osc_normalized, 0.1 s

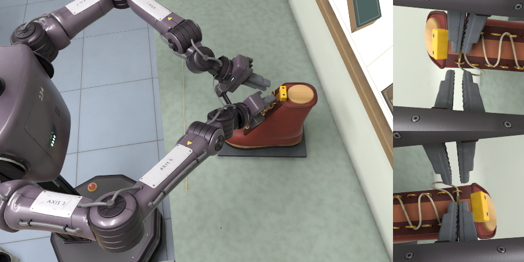R 726 95 256, 72 59 -37, 49 -4 87, 2. L 715 142 265, 87 -10 -49, -49 4 -87, 10. Base. Camera 565 -500 1103, -5 51 -86, 100 -3 -8

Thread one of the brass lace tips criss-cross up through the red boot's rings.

[-0.013, -0.011, 0.010, -0.031, 0.002, -0.062, 1.00, -0.001, 0.006, 0.000, -0.005, -0.003, -0.019, 0.73, 0.000, 0.000, 0.000]
